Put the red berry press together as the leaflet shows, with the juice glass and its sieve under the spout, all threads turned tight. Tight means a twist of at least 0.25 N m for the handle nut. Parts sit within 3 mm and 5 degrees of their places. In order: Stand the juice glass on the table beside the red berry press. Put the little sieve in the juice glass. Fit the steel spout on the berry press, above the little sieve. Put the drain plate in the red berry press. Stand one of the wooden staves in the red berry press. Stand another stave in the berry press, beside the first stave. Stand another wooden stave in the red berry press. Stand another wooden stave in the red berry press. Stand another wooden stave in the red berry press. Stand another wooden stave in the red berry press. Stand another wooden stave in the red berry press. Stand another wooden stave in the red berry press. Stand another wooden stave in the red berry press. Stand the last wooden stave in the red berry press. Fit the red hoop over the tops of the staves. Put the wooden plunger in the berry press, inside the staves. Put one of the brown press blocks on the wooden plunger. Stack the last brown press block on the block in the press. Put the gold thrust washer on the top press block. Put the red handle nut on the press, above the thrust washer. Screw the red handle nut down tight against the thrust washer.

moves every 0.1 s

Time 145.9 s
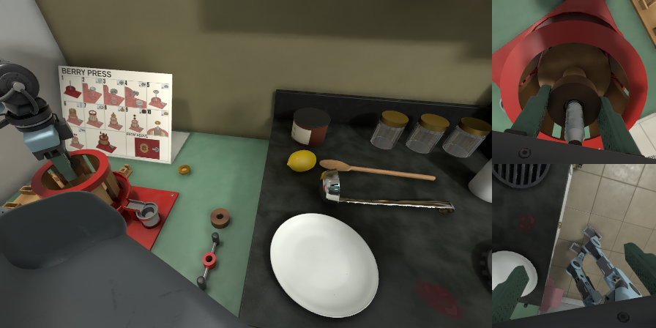C543 R592540244500600500528500404110e625521185 L395597348500600500443500582057e361556280 E533543

hold
hold
L500494500
L500485500
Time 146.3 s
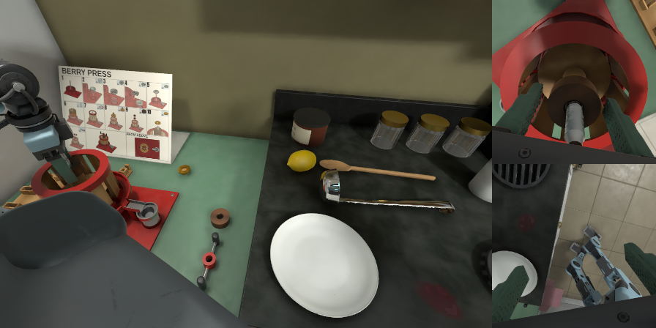C543 R592540244500600500528500404110e625521185 L395596348500600500443500582070e361556280 E533543

L509481505500500500504
L523483514
L536489520
L544496520
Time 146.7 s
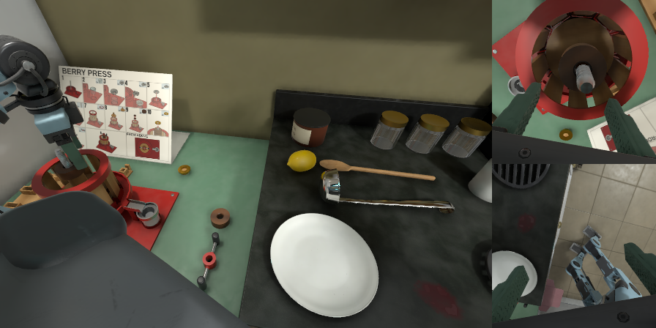C543 R592540244500600500528500404110e625521186 L404589353500600500443500583074e365553290 E533543

L548499515
L550500509
L550501503
L551502498
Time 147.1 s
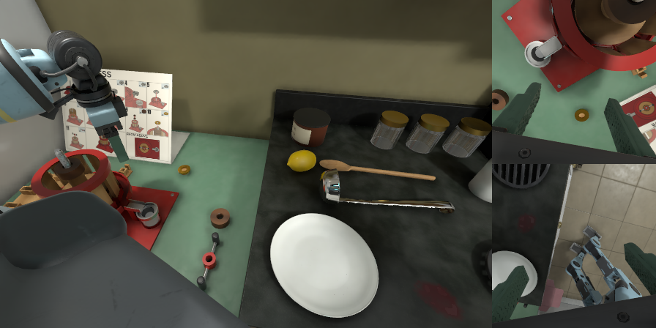C543 R592540244500600500528500404110e625521186 L426589358500600500443500583074e372546304 E533543

L550507496
L548514493
L544523491
L540530490
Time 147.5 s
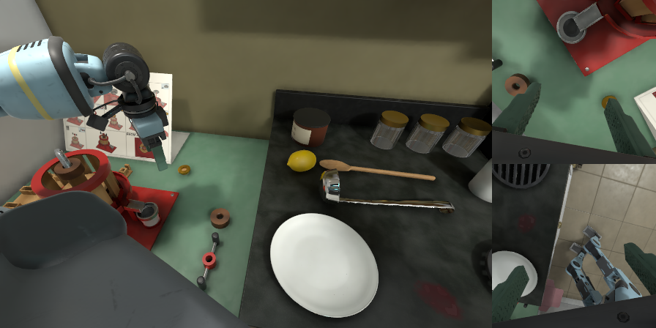C543 R592540244500600500528500404110e625521186 L447595355499600500443500582074e382541315 E533543

L535534489
L534536488e523493519
L533537488e527490520
L533536489e532491521
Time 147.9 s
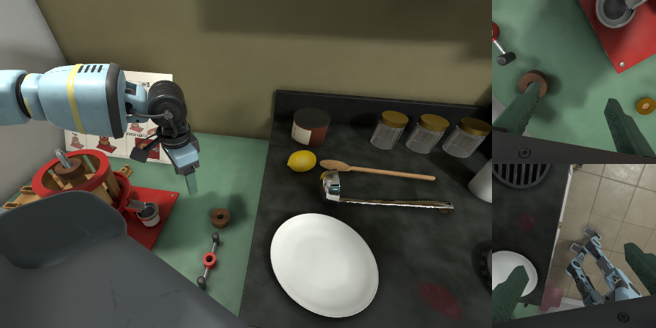C543 R592540245500600500528500404110e625521186 L463611350499600500443500582074e393538323 E533543

L533538488e538493522
L533537489e542492521
L529532490e542494518
L523526492e536494513
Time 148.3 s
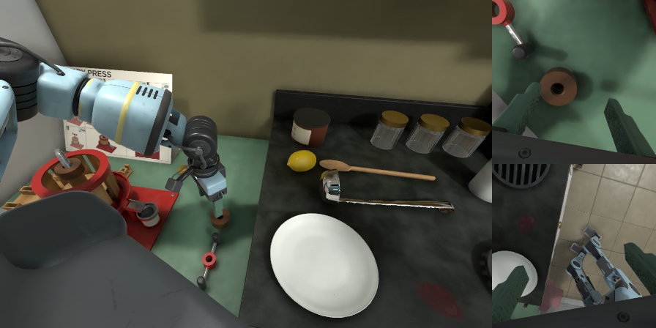C543 R592540244500600500528500404110e625521185 L477627345499600500444500583074e411534332 E533543

L515517495e526495508
Le512497503
L500502499
hold
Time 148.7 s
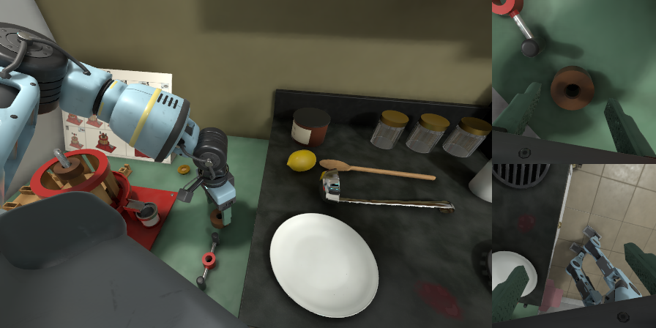C543 R592540244500600500528500404110e625521185 L481631343500600500443500582074e418533334 E533543

L500499500
hold
L500501500
L501509499
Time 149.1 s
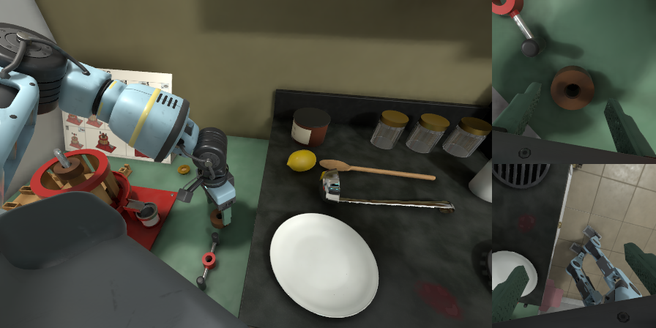C543 R592540244500600500528500404110e625520186 L481632343500600500443500582074e418533334 E533543

L501517498
L501520499
L500518500
L500511500
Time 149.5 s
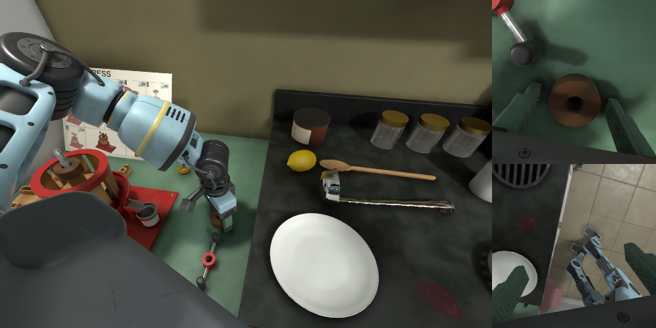C543 R592540244500600500528500404110e625520185 L481640343500600500443500582074e421537336 E533543

hold
hold
L500500500500501500460
L500500500500501500460
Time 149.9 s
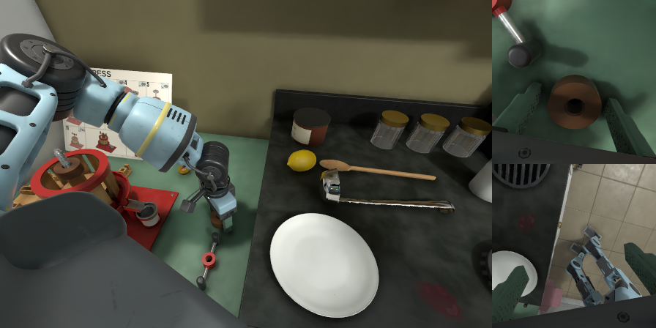C543 R592540244500600500528500404110e625520185 L481640343500600500444500583065e422537336 E533543

L500500500500500500460
L500500500500500500460
L500500500500500500490
L500500500500500500490
L500500500500500500490
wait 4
L500494500
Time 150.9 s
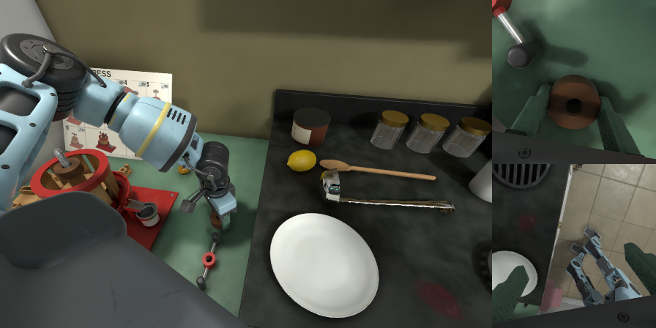C543 R592540244500600500528500404110e625520185 L481640343500600500444500583052e422537336 E533543

L499486500
L492474501
L484464501
L477458502
